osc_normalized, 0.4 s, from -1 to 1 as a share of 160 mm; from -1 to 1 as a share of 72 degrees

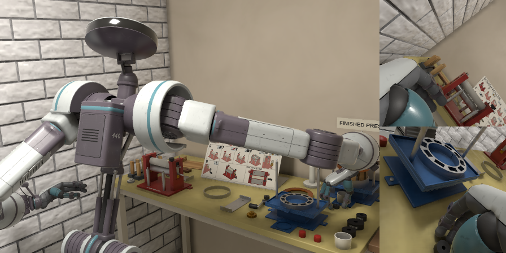R 585 -640 21, 0 0 -100, -37 93 0, 35, tips 22 30 153, 34 86 154, 9 86 155. L 135 369 82, 46 -89 -4, -89 -46 -3, 60, tips 21 -18 153, 30 -98 155, 6 -98 154. Base. Camera -933 -864 675, 84 50 -20, 51 -86 -5

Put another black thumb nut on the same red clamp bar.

[0.000, 0.000, 0.000, 0.000, 0.000, 0.000, 0.57, -0.001, 0.028, 0.000, 0.000, -0.024, -0.001, 0.003, -0.038, 0.000, 0.000, 0.000, 0.000, 0.000, 0.000, 0.000, 0.00, 0.000, 0.000, 0.000, 0.000, 0.000, 0.000, 0.000, 0.000, 0.000, 0.000, 0.000, 0.000]
